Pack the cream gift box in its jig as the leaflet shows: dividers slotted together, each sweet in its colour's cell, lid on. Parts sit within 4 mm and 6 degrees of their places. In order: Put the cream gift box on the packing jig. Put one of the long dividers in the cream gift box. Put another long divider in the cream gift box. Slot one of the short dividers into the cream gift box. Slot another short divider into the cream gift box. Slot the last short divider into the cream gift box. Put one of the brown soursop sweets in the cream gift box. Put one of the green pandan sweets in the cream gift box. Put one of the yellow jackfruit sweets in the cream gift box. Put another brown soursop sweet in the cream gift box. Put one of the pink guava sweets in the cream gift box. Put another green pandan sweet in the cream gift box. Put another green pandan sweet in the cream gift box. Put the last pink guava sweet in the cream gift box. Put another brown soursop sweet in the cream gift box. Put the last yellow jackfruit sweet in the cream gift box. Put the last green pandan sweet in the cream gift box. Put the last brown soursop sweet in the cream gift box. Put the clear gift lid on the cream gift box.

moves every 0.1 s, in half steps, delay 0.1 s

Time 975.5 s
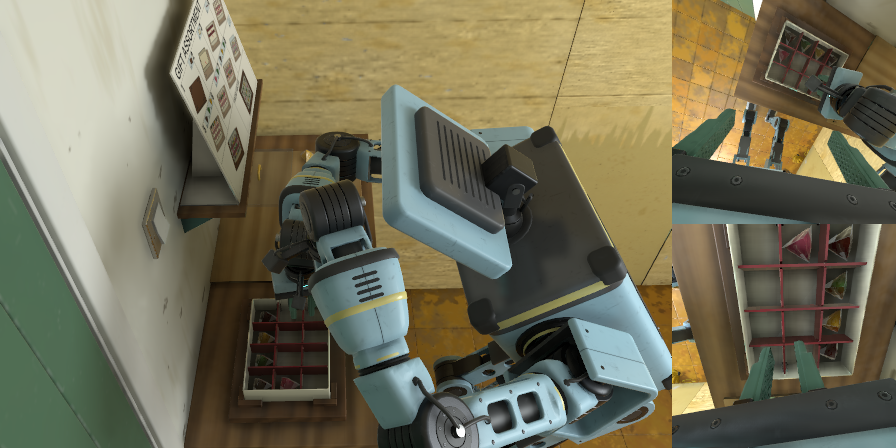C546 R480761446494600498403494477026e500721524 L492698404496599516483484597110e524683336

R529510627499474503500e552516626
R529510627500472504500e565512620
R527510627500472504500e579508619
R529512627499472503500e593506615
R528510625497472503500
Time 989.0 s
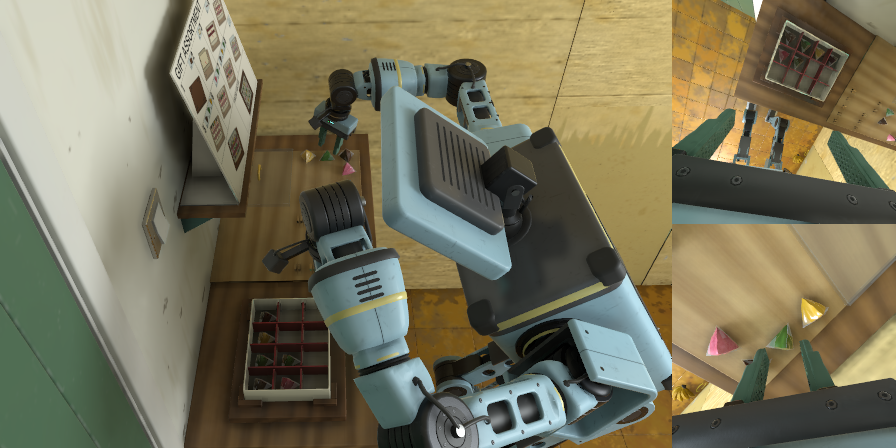C546 R494777591483598512417479552038e580720583 L493698404496599515483484597110e524684336

R498538501
R500532500
R500520500
R499508498
hold
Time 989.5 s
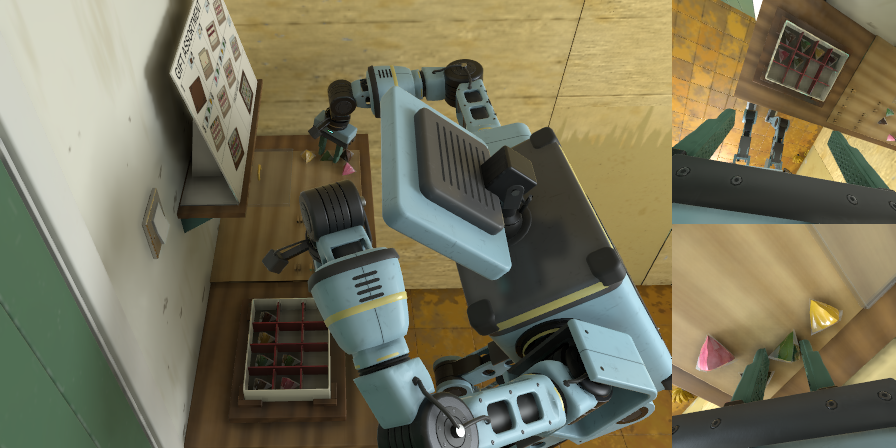C546 R493784591483598511417480552038e579720583 L493698404496599515483484597110e524684336

R500500500
R500500500500500500488
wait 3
R500500500500500500495
hold
hold
R500486500
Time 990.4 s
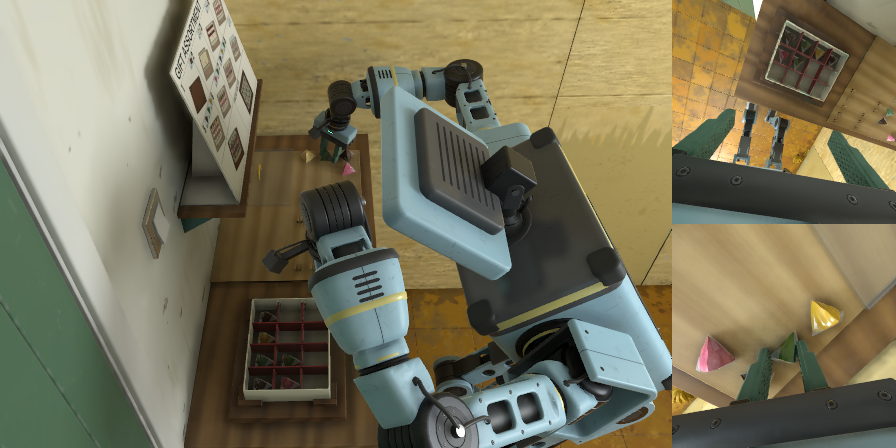C546 R493784591483598511417480552030e579720583 L492698404496599515483484597110e524684336

R500470500
R500442500
R500420496
R496418465499496498500
R491430430498492494500
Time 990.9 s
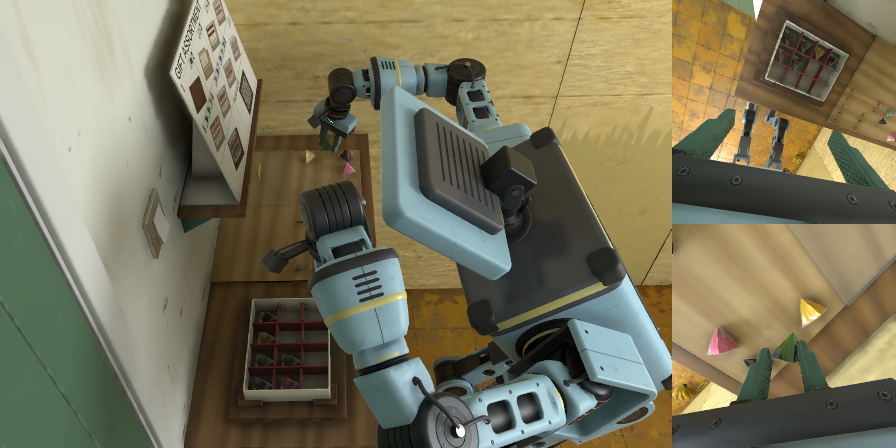C546 R493770590483598511417479552030e579719583 L493698404496599515483484597110e524684336

R485460400498490494500
R481486380498490494500
R482500373497488493500
R482500373495488493500e434504493
R482500373495488493500e428500489
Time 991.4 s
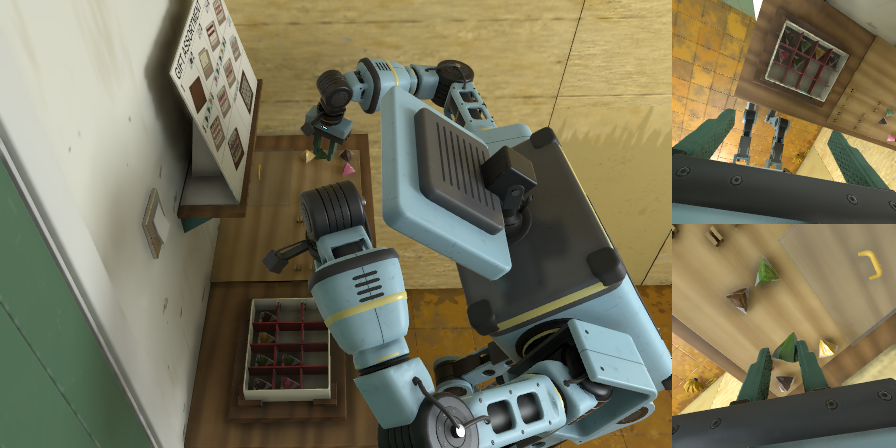C546 R489763561487599508411485544030e565720582 L493698404496599515483484597110e524683336

R482500373495488493500e421498483
R484500372497486493500e414502475
R483498375497486493500e408500467
R483498375496486491500
R482498373496486491500
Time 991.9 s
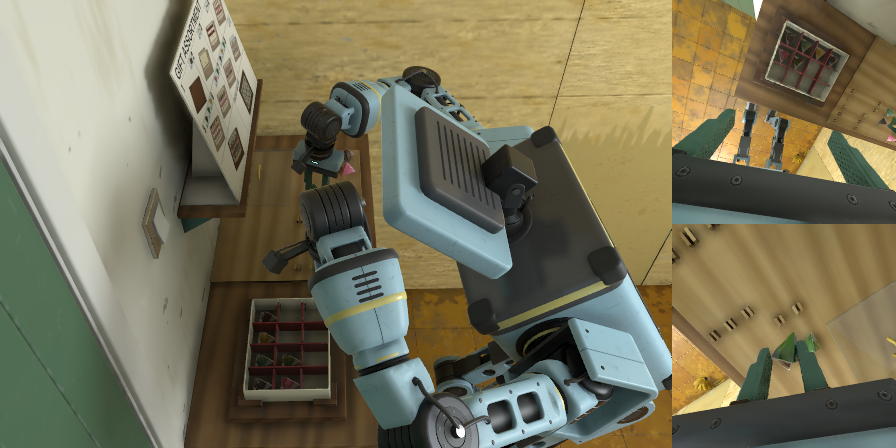C546 R484763527493600504406492533030e542720574 L492698404496599515483484597110e524683336

R483500375497486493500
R483500375497486493500e410496433
R482498373497486493500
R483498375497486493500
R483500375497486493500
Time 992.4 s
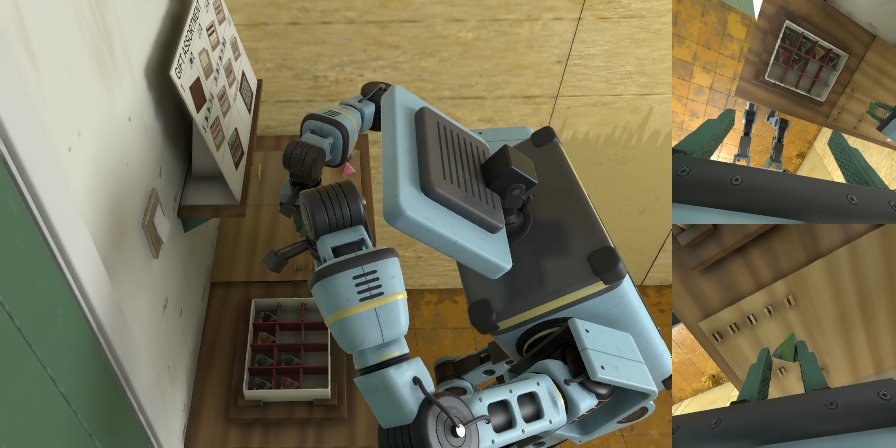C546 R479762492500600501402500521030e517720554 L493698404496599515483484597110e524683336

R483498375498486494500e432496403
R483498375498488494500e437494394
R483498375500488494500e446494390
R483500375500488494500e454496385
R482498378498490496500e465494385
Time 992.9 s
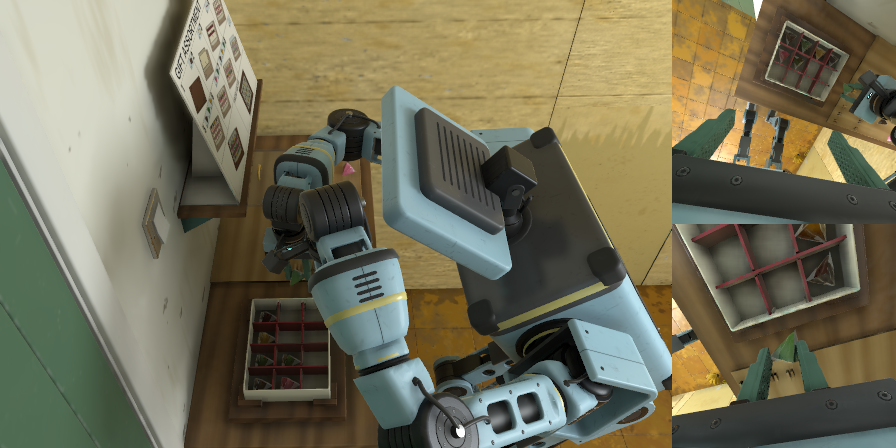C546 R475762458508600500401508508030e500719524 L492698404496599515483484597110e524683336

R485514390498490496500e477504393
R486526408498492496500e487510410
R490534446
R497536482
R497520499498500501500
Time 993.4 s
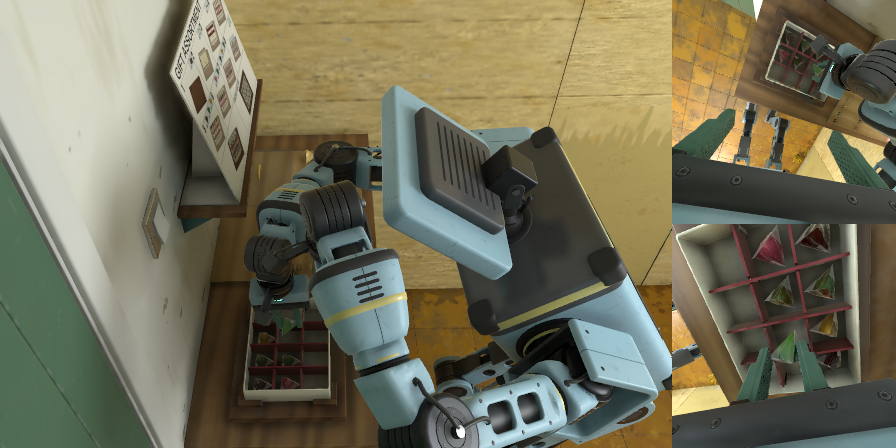C546 R472768435511599501401511502030e497721504 L492698404496599515483484597110e524684336

hold
hold
hold
R501502502
R501508502500498500500
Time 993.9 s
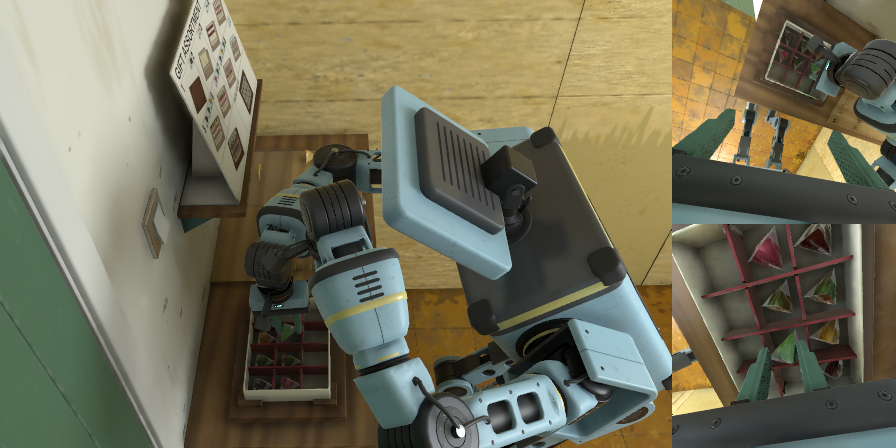C546 R471770435511599500401511502030e497722505 L492698404496599515483484597110e524684336

R500512500
R500512500
R498508501
R494506500
R494504500
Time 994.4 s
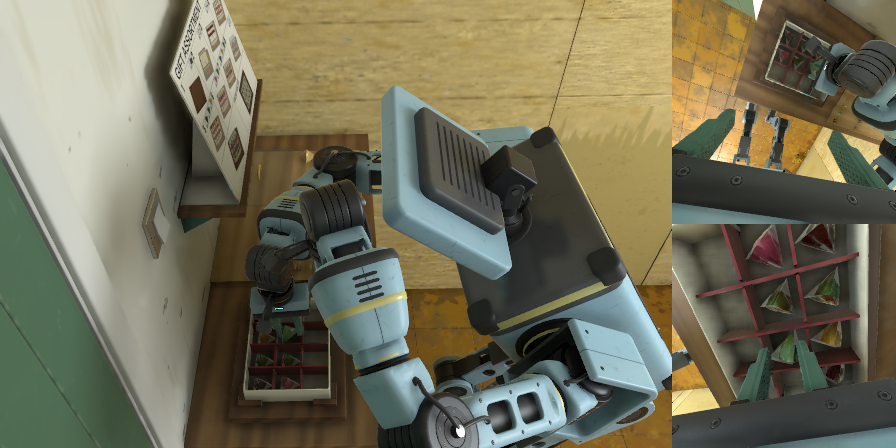C546 R471772436511599500401511501030e497724505 L492698404496599515483484597110e524684336

R497504499
R500504500501500502500
R500508500500500504500
R500510500499500507500
R501510502499500513500
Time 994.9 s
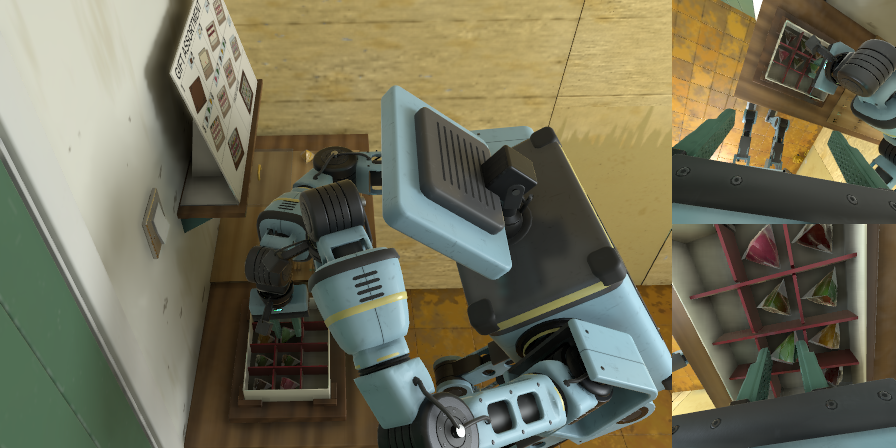C546 R471773435509600500400509501030e497724506 L493698404496599515483484597110e524684336

R502510499500500515500
R502510499500500511500
R500510500
R500512500
R500512500500500500510
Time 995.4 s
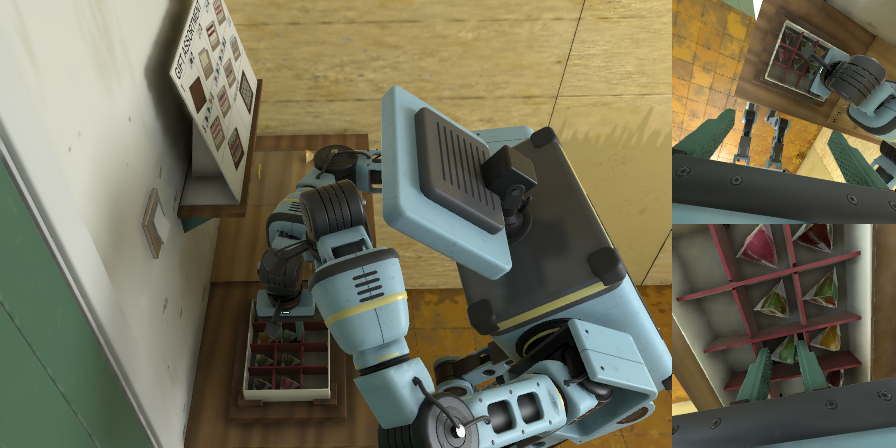C546 R471776435500600500400500501030e497725507 L493698404496599515483484597110e524684336

R500508500
R500502500500500500496
R500498500500500500495
R503494501
R504490500500500500495
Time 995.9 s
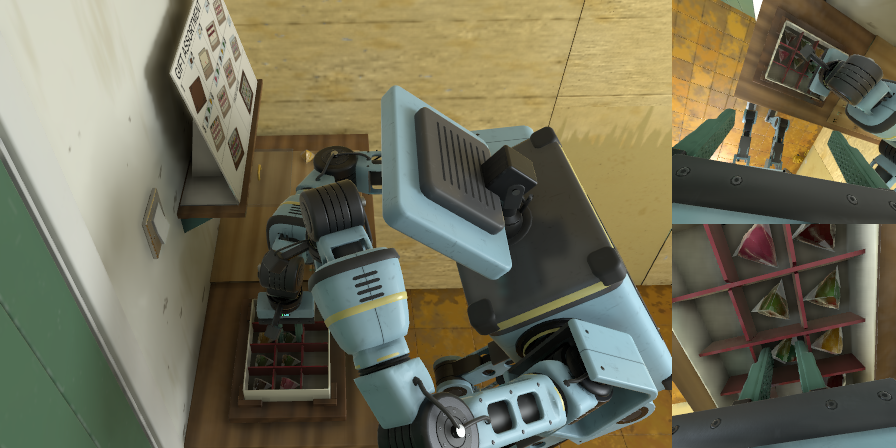C546 R471777435500600500400500501028e497726508 L492698404496599515483484597110e524684336

R504494500
R504498498
hold
hold
hold
hold
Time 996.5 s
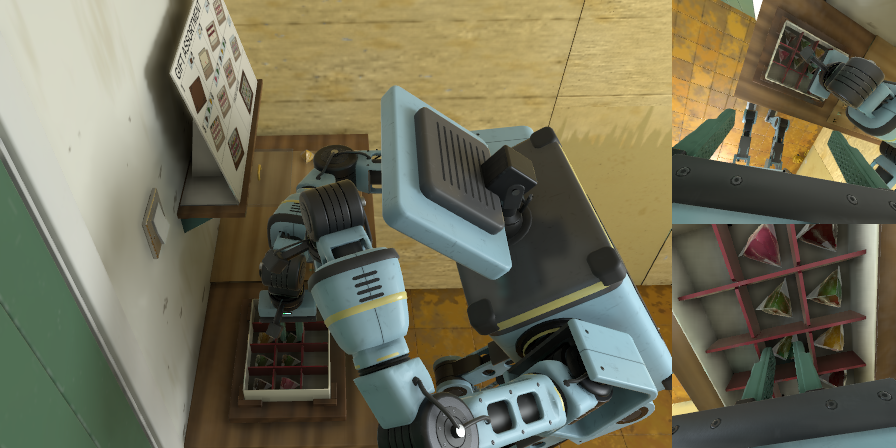C546 R472776435500600500400500501023e497725508 L492698404496599515483484597110e524684336

R500490500
R501478502
R500456500e499470498
R502440506500504500500
R508434536500532500500
R516442571501564502503
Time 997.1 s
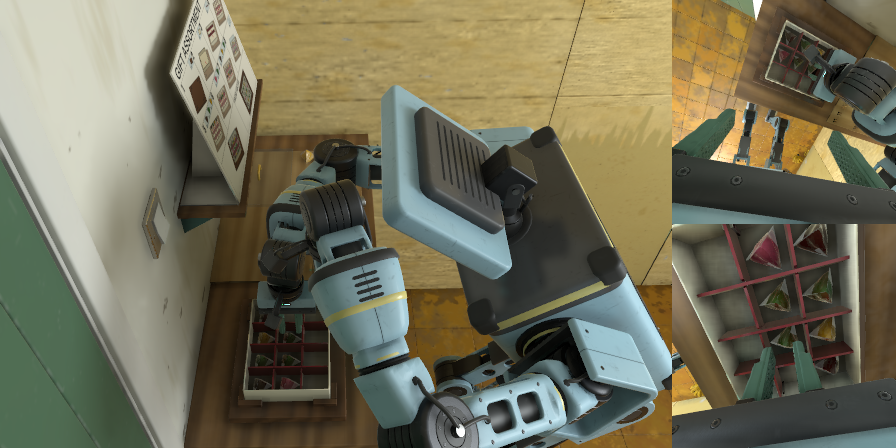C546 R472766437500600500400500505023e498719510 L493698404496599515483484597110e524683336

R521468602502584504500
R525494617502592504500e531496611
R527508619503594503500e539500609
R526510615503594501500e543502599
R524510611503594501500e548502590
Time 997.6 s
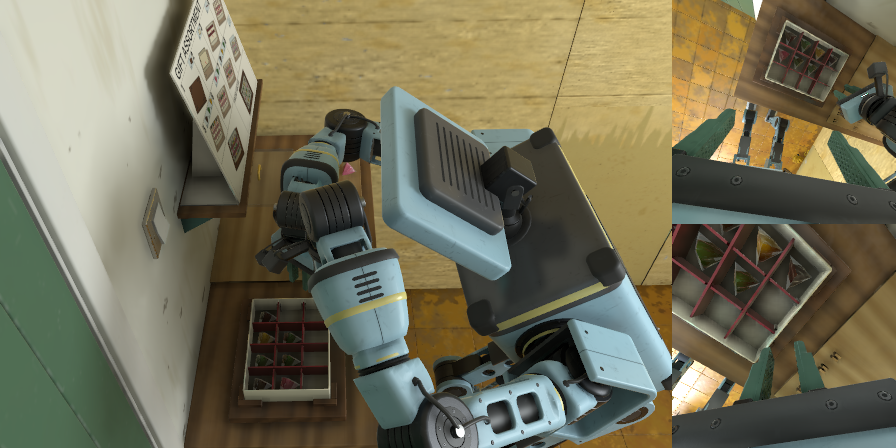C546 R479760465497600503434496575026e506717538 L492698404496599515483484597110e524684336

R525510609504594500503e552502584
R525506602504594500500
R525510602506594498500
R524508600506594498500
R525508598506592498500
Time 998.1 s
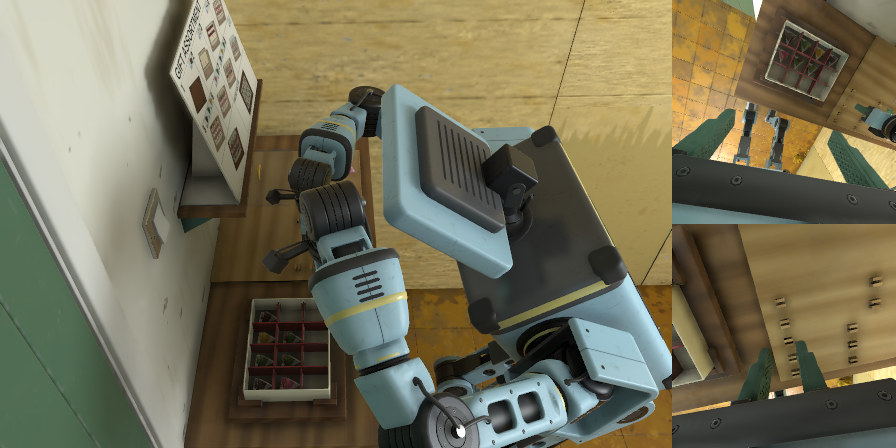C546 R485763493501600508517492598029e521718558 L492698404496599515483484597110e524683336

R525508596506592498500e565498558
R525506596503594497503
R525506596503594497500
R525508596503594497500
R525508596502594495500
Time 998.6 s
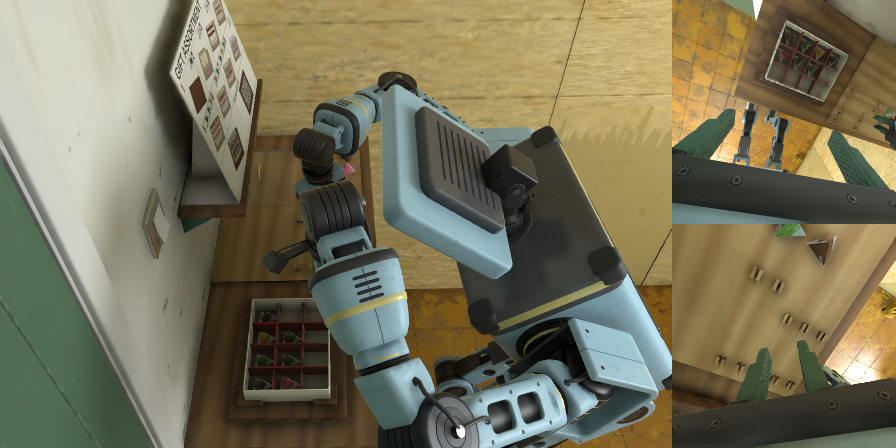C546 R492765520510599507586488550032e540719573 L493698404496599515483484597110e524683336

R525506598502594495500
R524506600500592496500
R524508600500592494503
R526508604498594494500
R525508607498592496500
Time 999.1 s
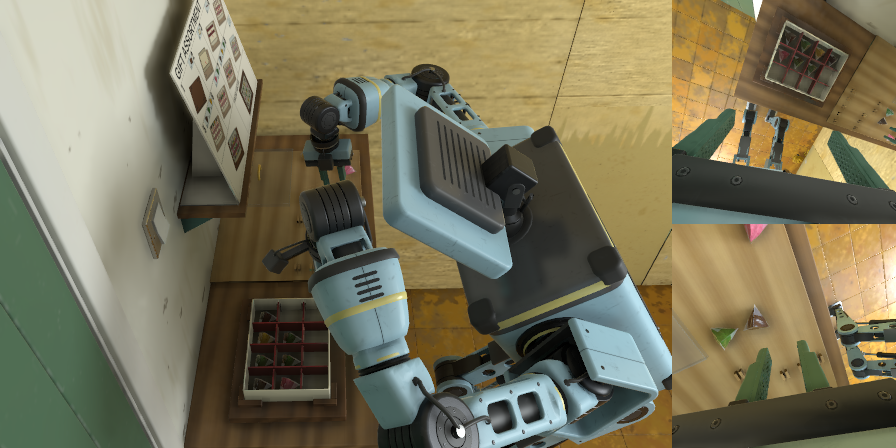C546 R499767547517598494592483465035e562720581 L493698404496599515483484597110e524683336

R525508613498590496500
R524510616497588497500
R521520602497578497500
R500500500500500500503
hold
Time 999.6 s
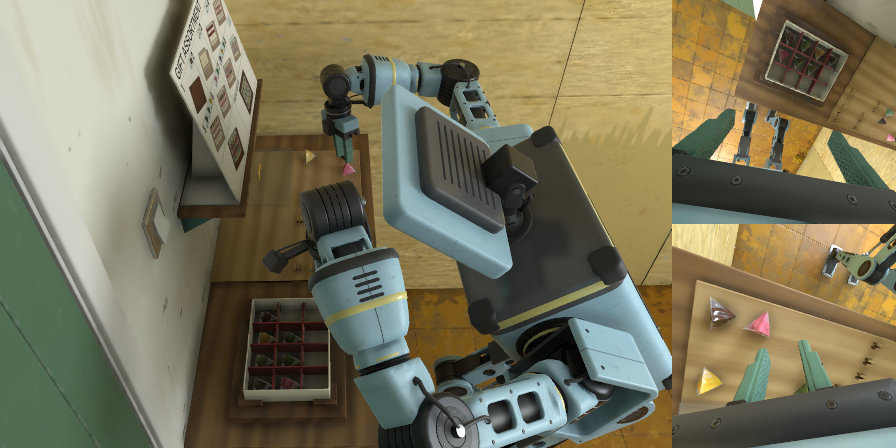C546 R505770574510598481543479412035e575720583 L493698404496599515483484597110e524683336

hold
hold
hold
R500500500
R500504504500504500500
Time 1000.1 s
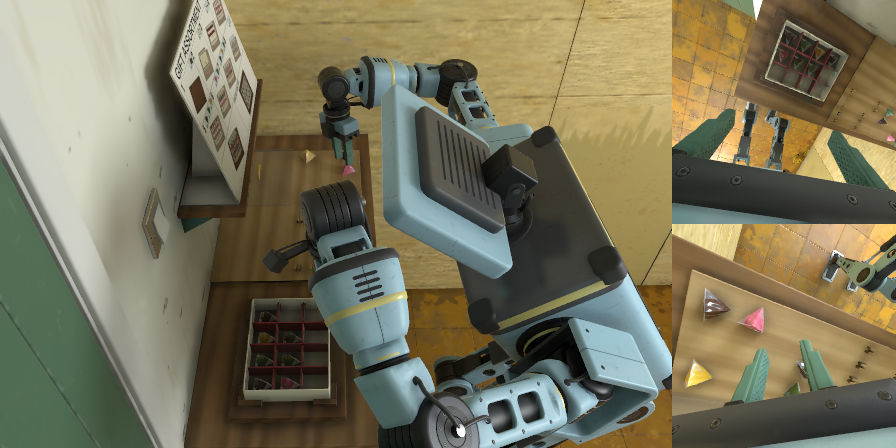C546 R504768568512598484556480420038e573720583 L493698404496599515483484597110e524683336

R503508512500508500500
R505516524499516498500
R507520532499526498500
R506522536500530500500
R508522536500528500500
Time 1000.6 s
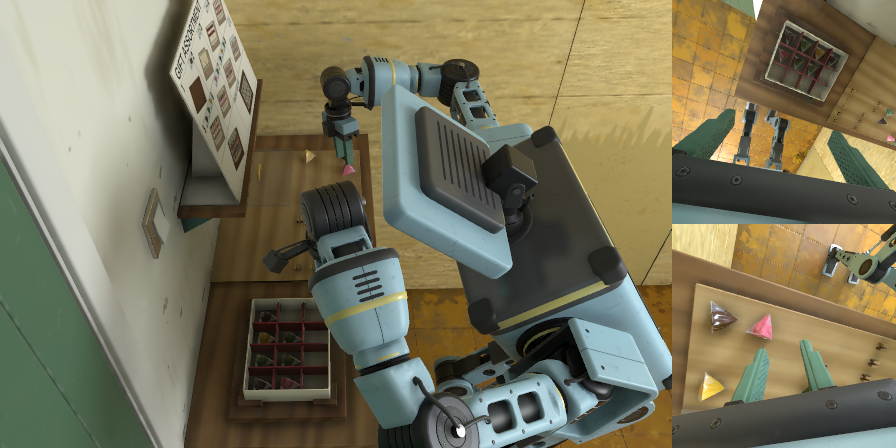C546 R505772574510598482543479412038e576719583 L492698404496599515483484597110e524683336

R507518527497520499500
R503512518498512501500
R499506509500506500500
hold
hold
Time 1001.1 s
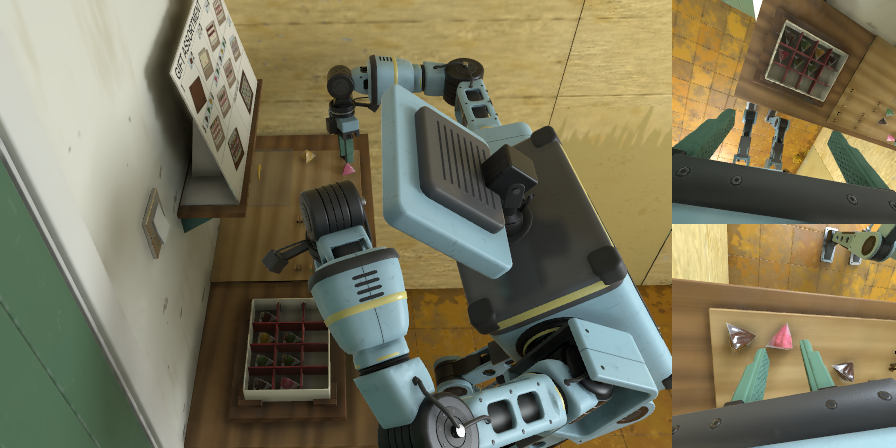C546 R506775579508598480530478407038e578719583 L493698404496599515483484597110e524683336

hold
R502508499
R502520499501498502500
R500534500
R500540500502498499500
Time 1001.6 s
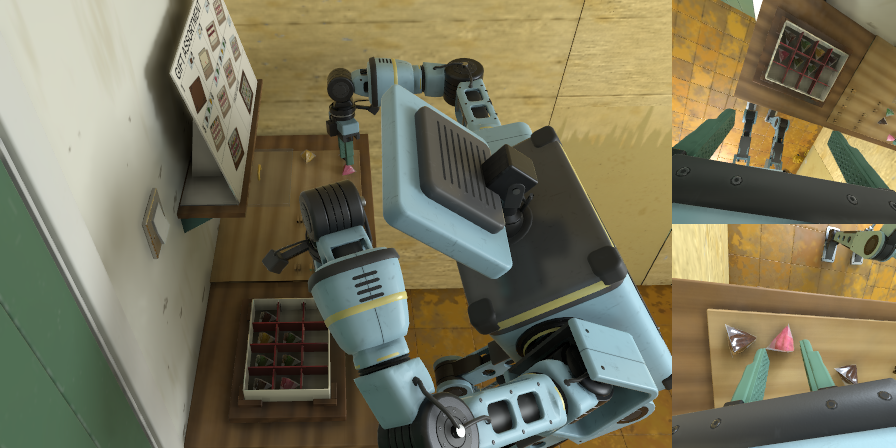C546 R506779579507598480531479407038e578719583 L493698404496599515483484597110e524683336

R500532500
R500520500
R500510500
hold
hold
R500502500500500500488
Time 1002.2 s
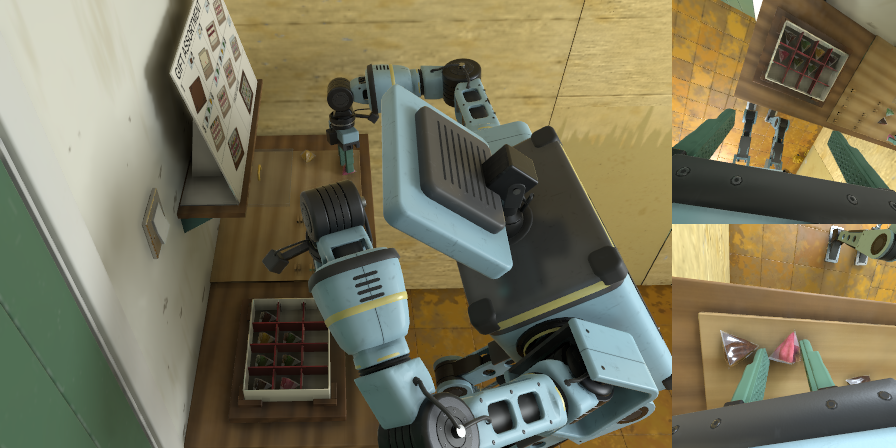C546 R506784579508598481532479407038e577720583 L493698404496599515483484597110e524683336

hold
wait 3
R500500500500500500495
hold
hold
R500488500
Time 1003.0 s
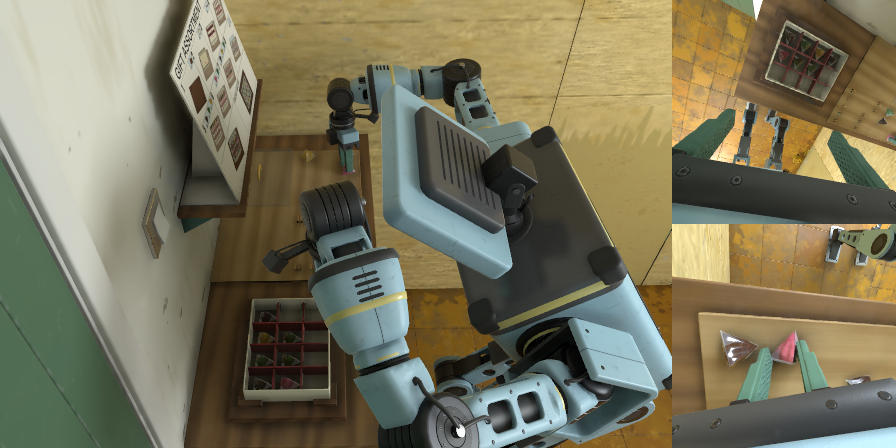C546 R506784579508598481532479407030e577720583 L492698404496599515483484597110e524683336

R500470500498498501500
R500442500498494501500
R500422494500488500500
R494418466503464501500
R486430434505436502500
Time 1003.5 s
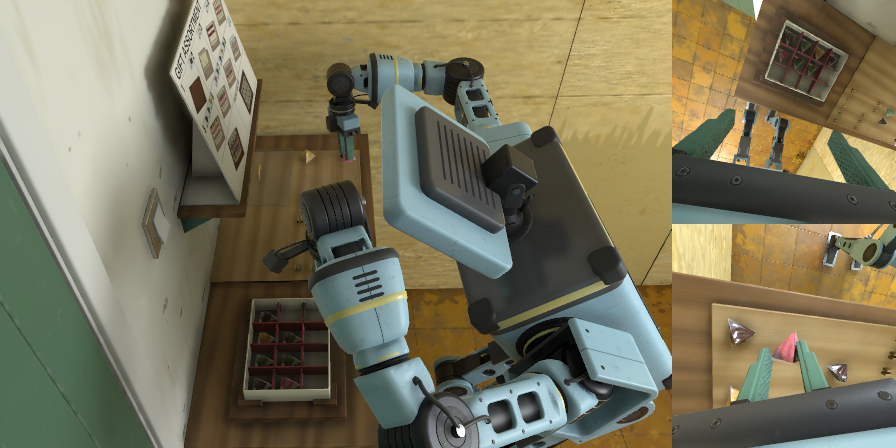C546 R506769576509598482544480413030e577719583 L493698404496599515483484597110e524683336

R482458410507418501500
R479486398506410504500
R481498395504408505500
R482500399502408506500
R484500403500408506500e442502490
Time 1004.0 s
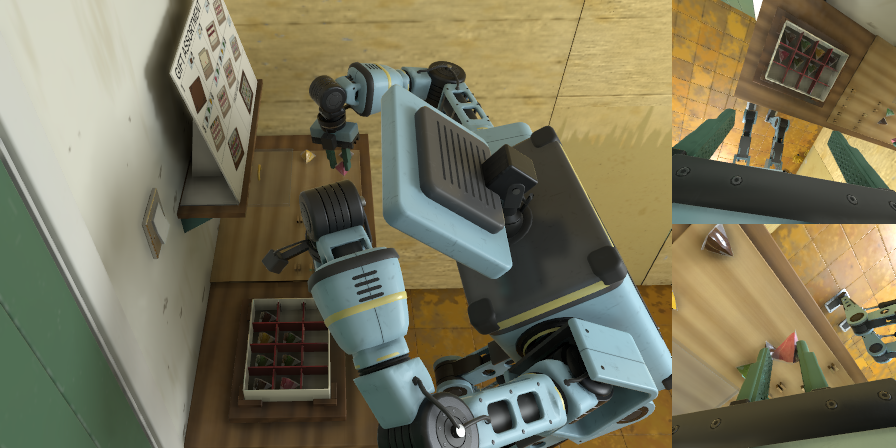C546 R501763550514599498595486473030e562721581 L492698404496599515483484597110e524683336

R484500405500408506500e440496486
R485498407499410507500
R485498407496410506500
R484498409496408506500
R484500409496408506500
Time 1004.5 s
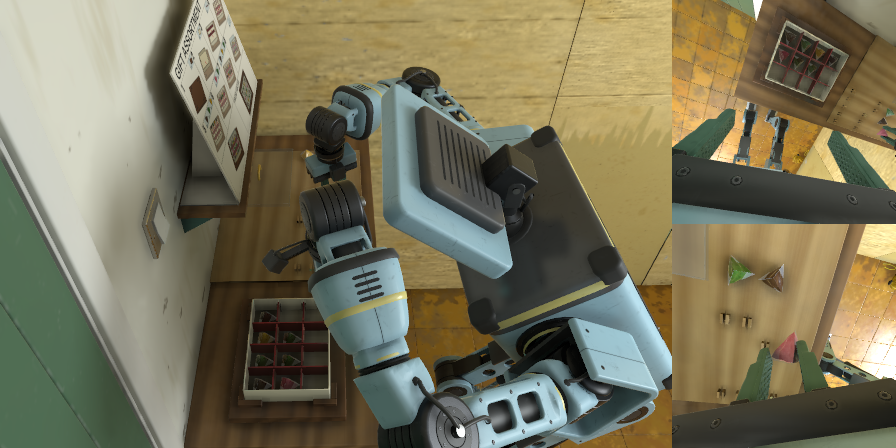C546 R496763525506600505583492556030e546721576 L492698404496599515483484597110e524683336

R484500409495408504500e437498468
R484498409495410504500
R481498408493410503500
R481500406492408501500
R477500408494408500500
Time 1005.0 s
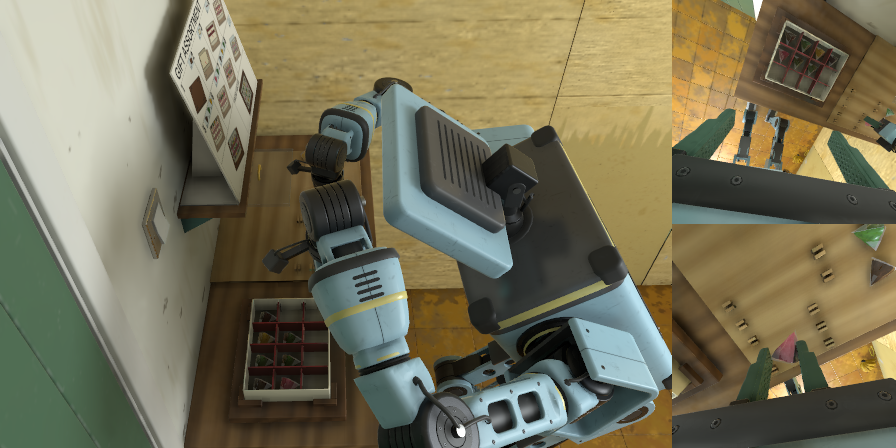C546 R491763500500600502511498599030e528722565 L493698404496599515483484597110e524683336

R477498408494408500500
R474498407493408499500e436502434
R470498406492408497500e437498426
R465498404494408496500e438500418
R461498401496408495500e442500407
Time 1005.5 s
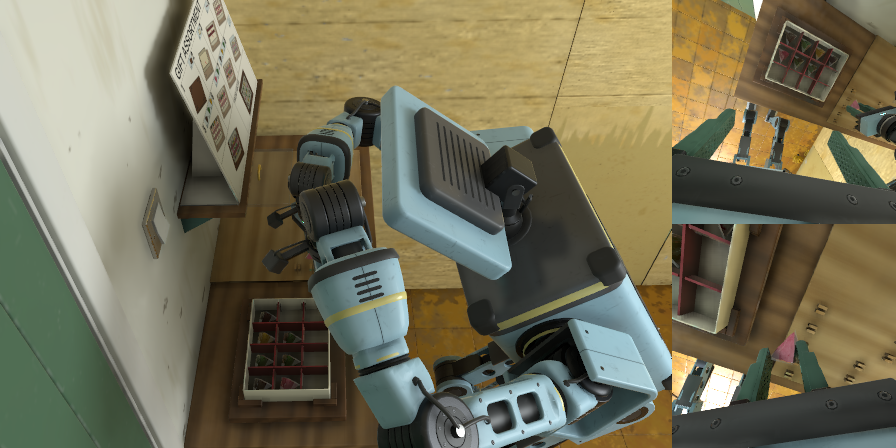C546 R484762474504600496432505573030e510723545 L492698404496599515483484597110e524684336

R456500399496408495500e444498396
R452502399496410495500e452498390
R456518414498424496500e463502401
R465528437499440498500e477504423
R480536467500464500500e489516459
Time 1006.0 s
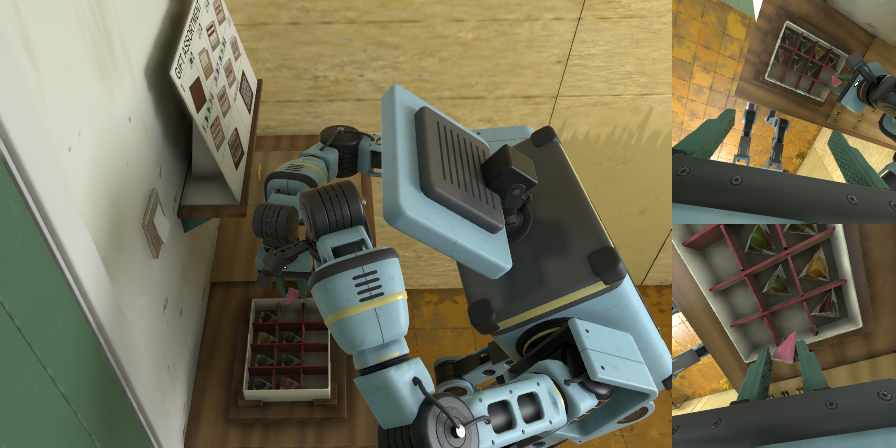C546 R473766450511599500401511507030e499723518 L492698404496599515483484597110e524684336

R492528490
R498518501
R501506502
hold
hold
R500502500
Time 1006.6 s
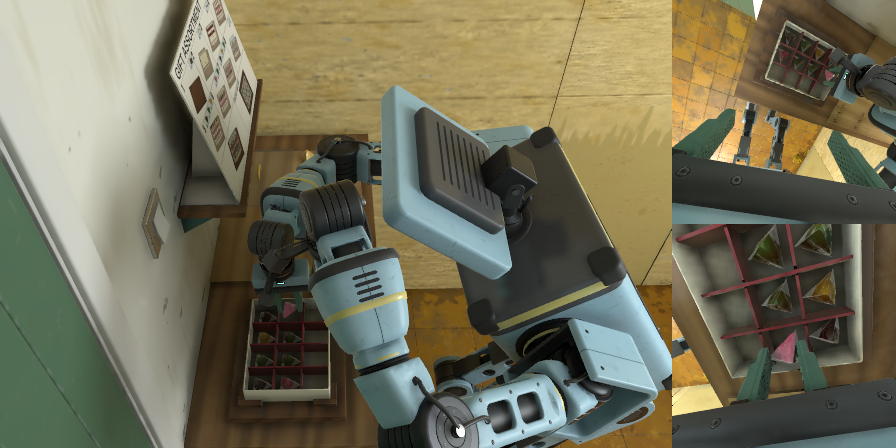C546 R472769449511599500401511501030e499725517 L492698404496599515483484597110e524684336

R500506500
R500510500
R500510500
R500510500499498498500
R498510501
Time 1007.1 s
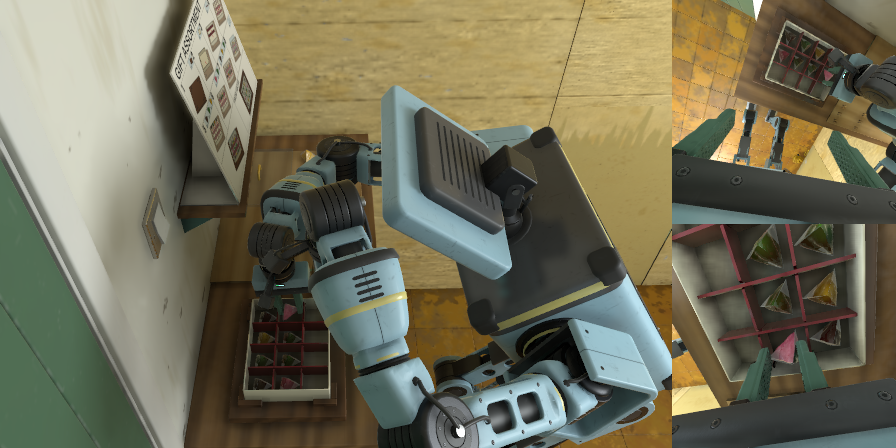C546 R472772449511599500401511501030e499726517 L492698404496599515483484597110e524684336

R496506500500500500500
R496504500
hold
R498504501501500502500
R500508500500500504500
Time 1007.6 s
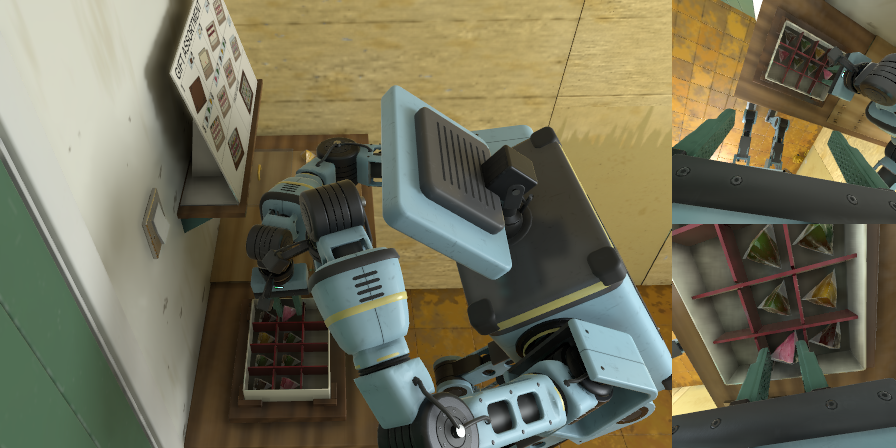C546 R471773449511599500401511501030e499727517 L493698404496599515483484597110e524684336

R500510500499500509500
R500510500500500515500
R502510499500500515500
R502512499
R500512500
